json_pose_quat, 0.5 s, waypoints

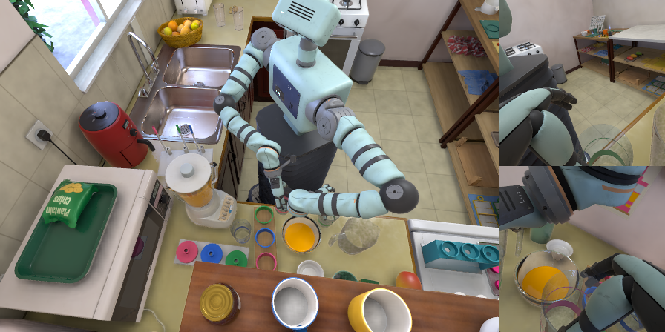R 231 303 1081, -31 22 -93, 58 81 0, 81, tips 13 -11 103, 18 86 105, 3 79 105. L 95 401 1074, -36 39 -85, 75 67 -1, 81, tips 13 21 97, 18 -100 98, 4 -101 99. Base. Camera 507 640 2026, -20 -48 -85, -89 45 -5
{"right": {"position": [0.231, 0.303, 1.081], "rotation": [0.183, -0.300, -0.935, -0.057], "gripper": 0.081, "thumb": [0.013, -0.011, 0.103], "index": [0.018, 0.086, 0.105], "middle": [0.003, 0.079, 0.105]}, "left": {"position": [0.095, 0.401, 1.074], "rotation": [0.254, -0.393, -0.877, -0.110], "gripper": 0.081, "thumb": [0.013, 0.021, 0.097], "index": [0.018, -0.100, 0.098], "middle": [0.004, -0.101, 0.099]}, "base": [0.000, 0.000, 0.000]}

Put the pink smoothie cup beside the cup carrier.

{"right": {"position": [0.233, 0.304, 1.035], "rotation": [0.203, -0.300, -0.931, -0.055], "gripper": 0.067, "thumb": [0.013, 0.005, 0.107], "index": [0.017, 0.081, 0.106], "middle": [0.003, 0.072, 0.105]}, "left": {"index": [0.018, -0.100, 0.097]}}
